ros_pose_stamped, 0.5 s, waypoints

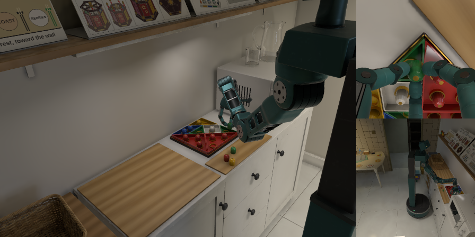R 546 -251 870, -1 -1 -100, -41 91 0, 20, tips 0 -18 152, 17 10 152, -15 9 153. Base. Camera -306 685 1568, 71 -52 -47, -60 -80 -4
pose: {position: {x: 0.5460, y: -0.2507, z: 0.8699}, orientation: {x: 0.211, y: -0.977, z: 0.001, w: 0.007}}
gripper: {position: 0.0202}
thumb: {thumb_x: 0.0000, thumb_y: -0.0182, thumb_z: 0.1525}
index: {index_x: 0.0166, index_y: 0.0096, index_z: 0.1520}
middle: {middle_x: -0.0154, middle_y: 0.0089, middle_z: 0.1527}
base: {forward: 0.0000, left: 0.0000, turn_left: 0.000}

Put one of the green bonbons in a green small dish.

pose: {position: {x: 0.5618, y: -0.2441, z: 0.8695}, orientation: {x: 0.227, y: -0.974, z: 0.002, w: 0.002}}
gripper: {position: 0.0055}
thumb: {thumb_x: 0.0000, thumb_y: -0.0120, thumb_z: 0.1494}
index: {index_x: 0.0096, index_y: 0.0056, index_z: 0.1490}
middle: {middle_x: -0.0074, middle_y: 0.0039, middle_z: 0.1487}
